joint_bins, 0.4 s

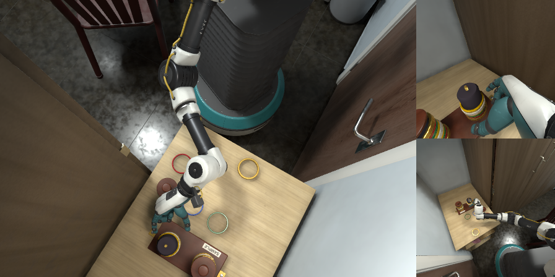R joints 18 42 74 -13 -73 134, 476 -689 85, 61 -38 -69, -53 -85 0, 55, tips 15 -1 125, 15 94 126, 6 43 74, -10 41 64, -21 39 59. Torso joints 327. Base. Camera 516 -596 1080, -19 15 -97, 59 81 1

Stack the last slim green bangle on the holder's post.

132 88 144 89 109 127 144 128 128 128 128 128 128 128 128 128 128 127 128 128 128 128 128 128 128 128
